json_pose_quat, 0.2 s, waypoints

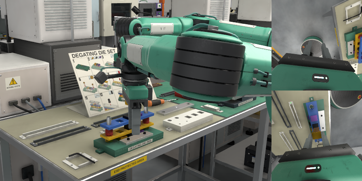R 601 90 203, -1 -1 -100, -94 35 1, 31. L 452 355 180, 0 0 -100, 61 -79 0, 35. Base. Camera 74 1137 522, 42 -87 -27, -90 -43 1
{"right": {"position": [0.601, 0.090, 0.203], "rotation": [0.006, 0.571, -0.821, -0.001], "gripper": 0.031}, "left": {"position": [0.452, 0.355, 0.180], "rotation": [0.001, -0.947, -0.321, -0.001], "gripper": 0.035}, "base": [0.000, 0.000, 0.000]}

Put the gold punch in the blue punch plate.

{"right": {"position": [0.619, 0.128, 0.160], "rotation": [0.006, 0.572, -0.820, -0.002], "gripper": 0.000}, "base": [0.000, 0.000, -0.001]}
